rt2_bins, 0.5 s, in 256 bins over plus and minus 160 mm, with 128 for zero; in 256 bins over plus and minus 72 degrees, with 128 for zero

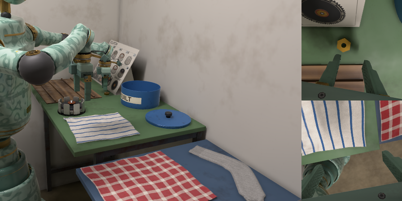R 406 -176 187, 0 0 -100, 43 -90 0, 110. L 464 369 51, 0 0 -100, 22 -98 0, 41. Base. Camera 541 -1266 537, 11 94 -32, 99 -9 7

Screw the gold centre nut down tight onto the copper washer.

0 128 128 128 128 128 128 0 136 144 124 128 129 135 160 128 128 128
